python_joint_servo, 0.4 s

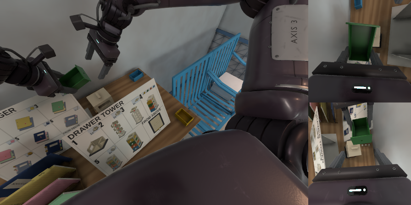R joints 128 35 -115 100 -40 30 -113, 542 -5 365, 18 58 -79, 93 16 33, 88. L joints 126 48 -113 113 -56 7 -103, 547 113 322, 44 -31 -84, -90 -20 -39, 57. Torso joints 752. Base. Camera 120 -34 651, 49 -26 -83, -47 -88 0
right.servo_j([2.227, 0.616, -2.012, 1.747, -0.691, 0.526, -1.978])
right.gripper.move(0.088)
left.servo_j([2.198, 0.832, -1.964, 1.969, -0.984, 0.119, -1.805])
left.gripper.move(0.057)
torso.move(0.752)
base.move(0.000, 0.000, 0.000)

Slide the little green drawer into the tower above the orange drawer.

right.servo_j([2.339, 0.570, -1.962, 1.763, -0.781, 0.508, -1.921])
left.servo_j([2.189, 0.773, -1.954, 1.943, -0.986, 0.121, -1.817])
left.gripper.move(0.048)
